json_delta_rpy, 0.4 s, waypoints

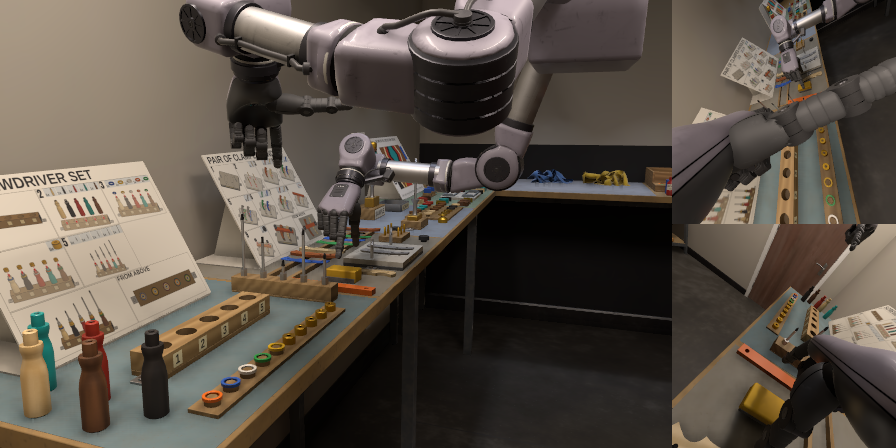R 438 -89 926, 0 0 -100, 5 100 0, 71, tips 15 -12 123, 26 105 125, 5 44 77, -11 40 66, -27 37 59. L 390 329 1122, -9 15 -99, -49 85 17, 76, tips 122 -1 32, 30 -143 97, 5 -40 64, -11 -38 59, -27 -36 55. Base. Camera -4 1054 1196, 37 -91 -18, -93 -37 0

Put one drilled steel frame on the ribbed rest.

{"right": {"position": {"x": -3.5, "y": -30.4, "z": 8.3}, "rotation": {"roll": 0.0, "pitch": 0.0, "yaw": -0.2}, "grip": 0.59, "thumb": {"thumb_x": -0.2, "thumb_y": 12.1, "thumb_z": 1.3}, "index": {"index_x": -1.0, "index_y": -7.8, "index_z": 1.1}, "middle": {"middle_x": 0.0, "middle_y": -0.4, "middle_z": -2.7}, "ring": {"ring_x": -0.1, "ring_y": 0.0, "ring_z": 0.1}, "little": {"little_x": -0.2, "little_y": -0.1, "little_z": 0.0}}, "left": {"grip": 0.78, "thumb": {"thumb_x": 0.3, "thumb_y": -0.3, "thumb_z": 0.3}, "index": {"index_x": 0.5, "index_y": -0.1, "index_z": -0.1}, "middle": {"middle_x": 0.0, "middle_y": 0.2, "middle_z": 0.7}, "ring": {"ring_x": 0.4, "ring_y": 0.7, "ring_z": -0.3}, "little": {"little_x": -0.2, "little_y": 0.9, "little_z": 0.5}}}
